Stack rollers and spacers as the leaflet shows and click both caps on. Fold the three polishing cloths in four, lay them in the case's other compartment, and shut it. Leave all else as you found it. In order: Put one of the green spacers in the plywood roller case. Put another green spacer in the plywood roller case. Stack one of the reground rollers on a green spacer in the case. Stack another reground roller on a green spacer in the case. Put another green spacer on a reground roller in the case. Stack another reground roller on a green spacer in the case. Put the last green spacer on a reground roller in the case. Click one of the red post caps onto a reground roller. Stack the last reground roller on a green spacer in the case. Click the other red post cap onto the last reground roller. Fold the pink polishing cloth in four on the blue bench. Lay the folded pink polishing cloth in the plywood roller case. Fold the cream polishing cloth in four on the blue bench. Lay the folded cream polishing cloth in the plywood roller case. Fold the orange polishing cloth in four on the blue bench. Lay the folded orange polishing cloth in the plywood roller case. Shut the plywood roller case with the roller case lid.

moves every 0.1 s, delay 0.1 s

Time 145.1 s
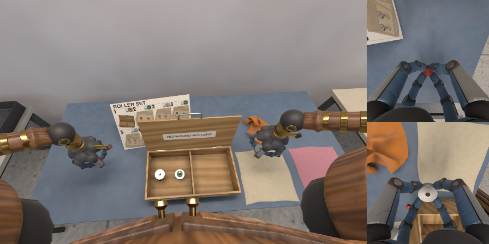C559 R598695324500600501434500425048t500466678i533499679m500534679r466500679e666560278 L393695313500600500575500434019t500519678i519500679m499480678r480500678e326569256

R473497478
R465497484 Lt499484491i473501483m501524486
R459498489
R456498492
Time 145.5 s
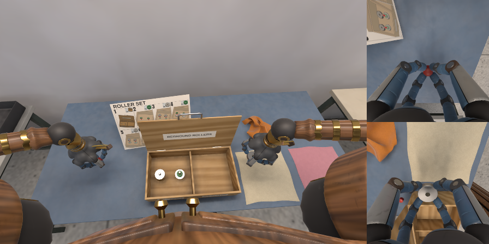C559 R585694316500600500434500425048t500466678i533499679m500534679r466500679e666567278 L393695313500600500575500434019t500519678i519500679m500480678r480500678e326569256

R454498494
R453498494
R453498494
R453498494
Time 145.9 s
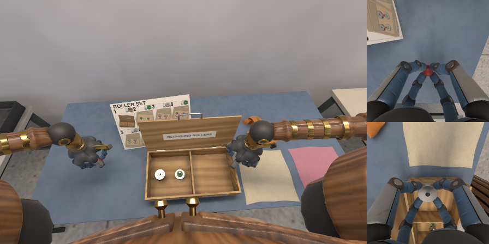C559 R565694313500600500434500425048t500466678i533499679m500534679r466500679e660581292 L394695313500600500575500434019t500519678i519500679m500480678r480500678e326569256

R454498494e471537534
R454498494
R454498493
R454499492
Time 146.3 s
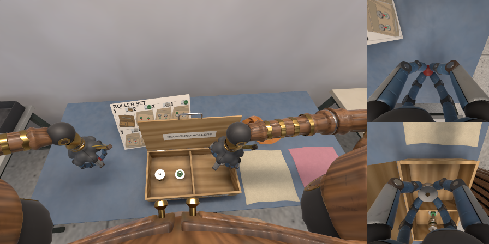C559 R544693311500600500434500425048t500466678i533499679m500534679r466500679e647597308 L394694313500600500575500434019t500519678i519500679m500480678r480500678e327569255

R454499492
R455499491 Lt499484490i472500482r527499483
R455500489
R455500487
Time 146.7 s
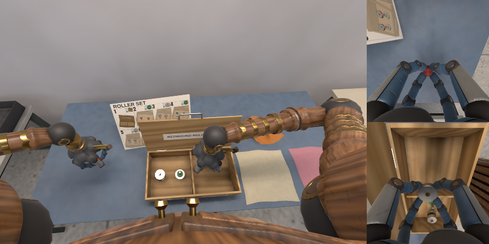C559 R523693308500600500434500425048t500466678i533499679m500534679r466500679e628611322 L394695313500600500575500434019t500519678i519500679m500480678r480500678e327569255

R456500487e452531515
R457501487
R459503488
R469509490
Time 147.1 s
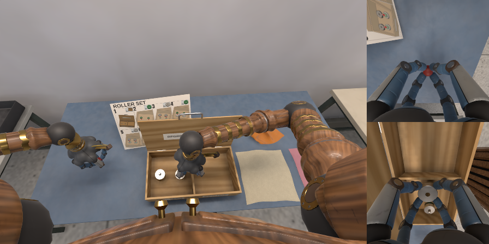C559 R504694303500600500434500425048t500466678i533499679m500534679r466500679e606624329 L394694313500600500575500434019t500519678i519500679m500480678r480500678e327569255

R480515494
R490517497
R496514499
R499507499 Lt499484491m500524486
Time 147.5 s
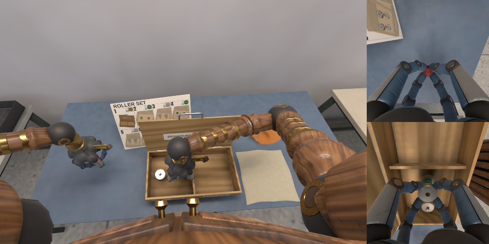C559 R495701301501600500434500425048t500466678i533499679m500534679r466500679e595630330 L394694313500600500575500434019t500519678i519500679m500480678r480500678e327569255

Ri482501492m499482492r520501491
R501498499
hold
hold
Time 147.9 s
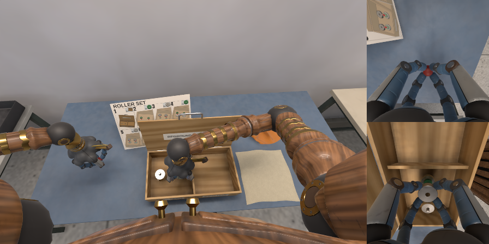C559 R495702301500600500434500425048t500466678i533500679m500534679r466500679e595631330 L394694313500600500575500434019t500519678i519500679m500480678r480500678e327569255

hold
hold
hold
R501500499
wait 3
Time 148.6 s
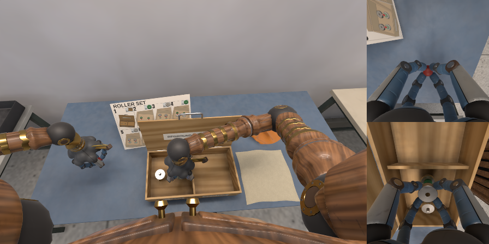C559 R495702301500600500434500425048t500466678i533500679m500534679r466500679e595631330 L394694313500600500575500434019t500519678i519500679m500480678r480500678e327569255

R502499499
R502500499
R501502499
R501502499
R502502498i482499492m501482492
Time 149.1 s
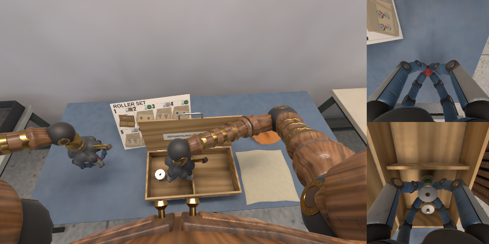C559 R495703301500600500434500425048t500466678i533500679m500534679r466500679e595631330 L394694313500600500575500434019t500519678i519500679m500480678r480500678e327569255

R502502499
R501501499
R501501499 Lt499485492r527500484
R501502499
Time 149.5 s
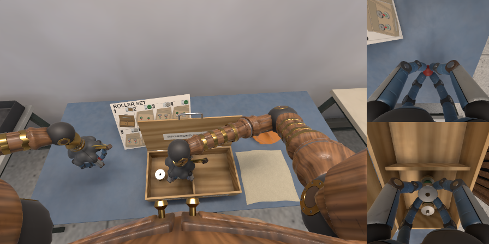C559 R495704301500600500434500425048t500466678i533500679m500534679r466500679e595631329 L394694313500600500575500434019t500519678i519500679m500480678r480500678e327569255

R501502499 Lt499484491r527500483
R501502499
R501502499
R501502499
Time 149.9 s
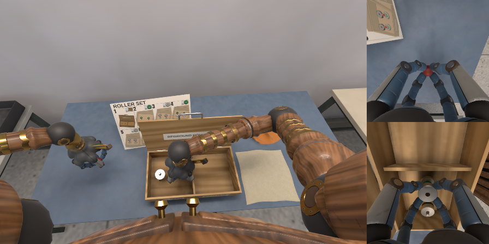C559 R495706300500600500434500425048t500466678i533500679m500534679r466500679e595631329 L394694313500600500575500434019t500519678i519500679m500480678r480500678e327569255

R501502499
R501502500
R502502499
R502502499
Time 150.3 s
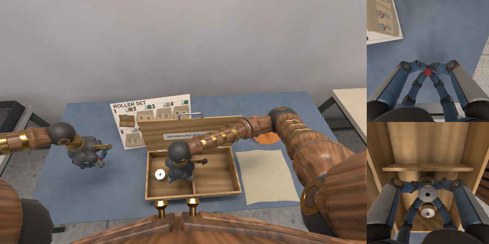C559 R495707301500600500434500425048t500466678i533500679m500534679r466500679e595632329 L394694313500600500575500434019t500519678i519500679m500480678r480500678e327569255

R502502499
R502502499
R501502499
R501502499
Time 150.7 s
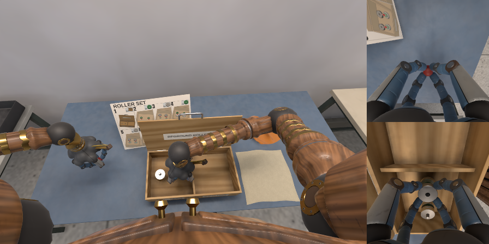C559 R495709301500600500434500425048t500466678i533500679m500534679r466500679e596632329 L394694313500600500575500434019t500519678i519500679m500480678r480500678e327569255

R502501499
R502501499
R501502499
R501503499
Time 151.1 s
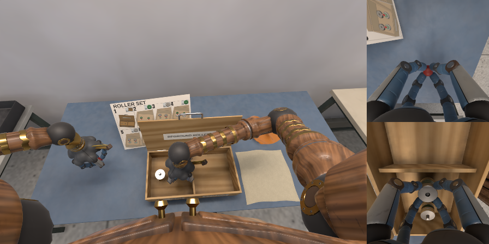C559 R495710300500600500434500425048t500466678i533500679m500534679r466500679e595632328 L394694313500600500575500434019t500519678i519500679m500480678r480500678e327569255

R502502499
R502502499 Lt499484491
R502502499
R502501499
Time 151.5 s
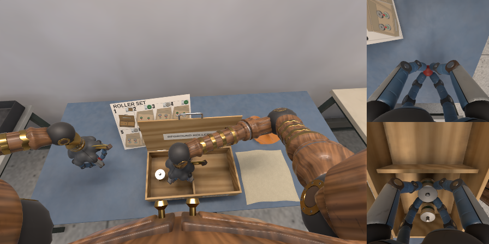C559 R495712300500600500434500425048t500466678i533500679m500534679r466500679e595633328 L394694313500600500575500434019t500519678i519500679m500480678r480500678e327569255

hold
hold
R501500499t500506498i491500497m500491497r510501496
Rt500501500i499500500m500499500r501500500
Rt500499500i501500500m500501500r499500500 Lt499484491
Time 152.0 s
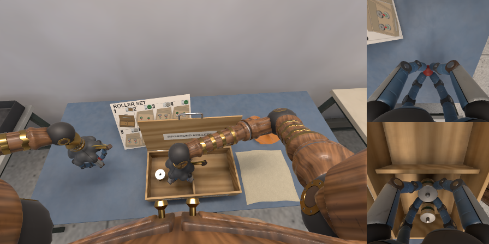C559 R495712301500600500434500425049t500466678i534500679m500534679r465500679e595633328 L394694313500600500575500434019t500519678i519500679m500480678r480500678e327569255

Rt500498500i501500500m500501500r499500500 Lt499484491
Rt500498499i502500499m500502499r498500499 Lt499484491
Rt500497499i503500499m500503499r498500499 Lt499484491
Rt500498500r498500500 Lt499484491
Ri504500500m500502500r497500500 Lt499484491
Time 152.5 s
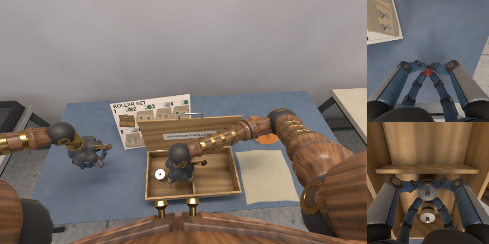C559 R495712301500600500434500425055t500463678i536500679m500537678r462500679e595633328 L394694313500600500575500434019t500519678i519500679m500480678r480500678e327569255

Rt500499501r498500500 Lt499484491
Lt499484491
Lt499484491
Lt499484491
Lt499484491
Lt499484491r527500483
Rr501500500 Lt499484491
R501496499 L502499499t499484491
R501490500 L504499498t499484491
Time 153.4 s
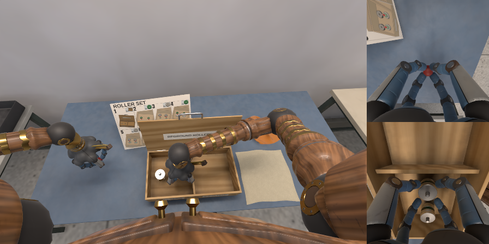C559 R495712301500600500434500425058t500461679i540500679m500539679r460500679e595633328 L394694313500600500575500434019t500519678i519500679m500480678r480500678e327569255

R501482500 L507499498t499484491
R501474499 L509499498t499484491
R504469500 L511499497t499484491
R510469502 L513499496t499484491
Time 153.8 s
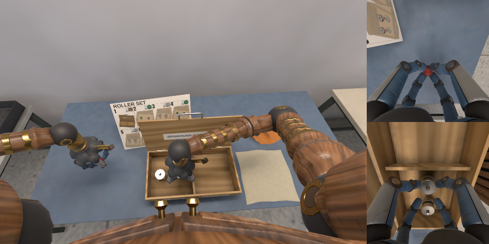C559 R495703301500600500434500425058t500461679i540500679m500539679r461500679e595631330 L397694312500600500575500434019t500519678i519500679m500480678r480500678e327570257

R520474504 L515499496t499484491
R531484506 L516499496t499484491
R539493509t500505500i495500500m500496500r505500500 L516500496t499484491
R544498510e548479485 L515500496t499484491e502512506
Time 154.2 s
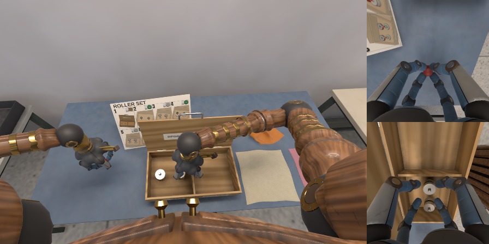C559 R506693303500600500434500425058t500461679i540500679m500539679r461500679e604624330 L403694311500600500575500434019t500519678i519500679m500480678r480500678e328573259

R546499510t500505500i495500500m500496500r505500500 L515499495t499484491i472501482
R546500509t500505500i495500500m500496500r506500500 L515499496t499484491
R546500509t500504500i495500500m500496500 L514499496t498484491
R546500508m500496500 L514500496t498484491i472500482m500523487
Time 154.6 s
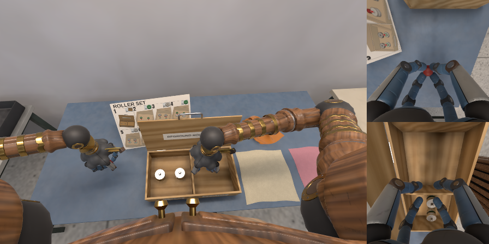C559 R525693308499600500434500425046t500468679i533500679m500534679r468500679e625613323 L409694310500600500575500434019t500520678i519501679m500480678r480500678e328577262

R546500507t500503499i495500498m500496499r505500498 L515500496t498484491
R546500506t500501500i498500500m500499500r501500500 L515499496t498484491
R546500505m500499500 L515499497t498484491m500523486
R547501504i501500501e535468464 L515500497t498484491
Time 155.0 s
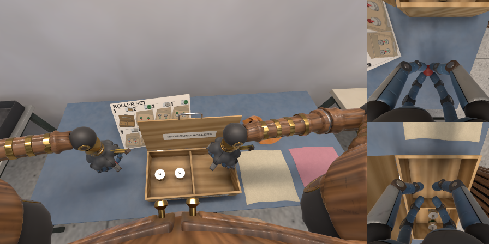C559 R545693311500600500434500425040t500471679i529500678m500530678r471500678e644599310 L415694308500600500575500434019t500519678i519501679m500480678r480500678e330581265

R547501504 L514499497t498484491
R547500504 L514499496t498484491
R546500504 L515500497t498484491e506515509
R546501503 L514500497t498484491e506514509
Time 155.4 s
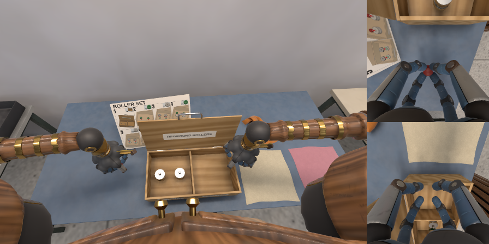C559 R566694313500600500434500425040t500471679i530500679m500530678r471500679e658584294 L421694307500600500575500434019t500519678i519501679m500480678r480500678e331585270

R546500504 L514499497t498484491
R546500504 L514500497t498484491
R543500507 L514500498t498484491
R537500512500501500500 L514500498t498484491
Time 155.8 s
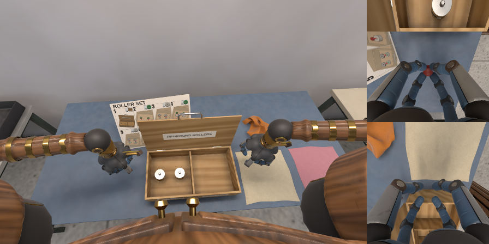C559 R586694315500600500434500425040t500471679i530500679m500530678r471500679e665569280 L427694306500600500575500434019t500519678i519501679m500480678r480500678e334590274

R530501518 L514500497t498484491
R524501523499500500500 L514500497t498484491
R517500529497500499500 L514499498t498484491e508513510
R510501536496500499500 L513499498t498484491
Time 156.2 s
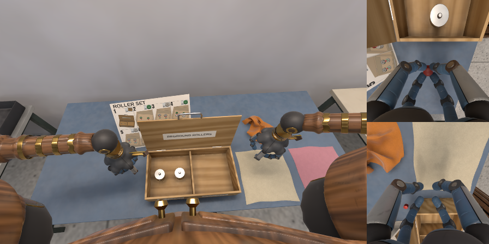C559 R599695324499600498433498425040t500471679i530500679m500530678r471500679e666559278 L434694306500600500575500434019t500519678i519501679m500480678r480500678e337595279

R504501541496500499500 L513500498t498484491
R500501544497500500500 L514500498t498484491
R498501545497500500500 L514500498t498484491
R499500545497500499500 L514500498t498484491
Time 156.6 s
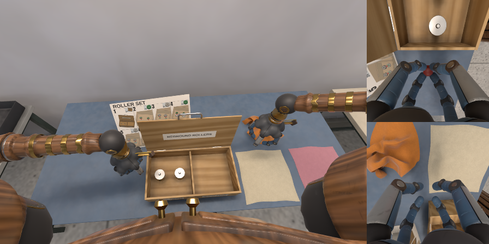C559 R601696343500600492433494426040t500471679i530500679m500530678r471500679e661559291 L440694305500600500575500434019t500519678i519501679m500480678r480500678e340600283

R498500545497500499500 L514500498t498484491
R497501544497500500500 L514499498t498484491e511513510
R494502541497500500500 L513499498t498484491
R489503534497500499500 L513500498t498484491
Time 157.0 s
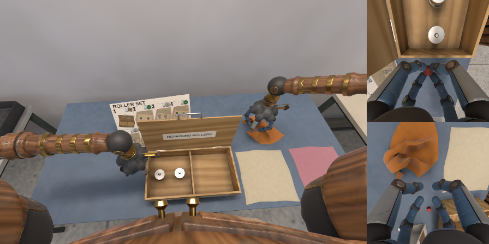C559 R600697363500599486433490426040t500471679i530500679m500530678r471500679e654563305 L446694304500600500575500434019t500519678i519501679m500480678r480500678e345605288

R483503526497500499500e478510530 L513501497t498484491
R477504518497500499500 L514500497t498484491
R471505510498500499500 L514500497501500500500t498484491
R465506502498500500500 L513500496t498484491
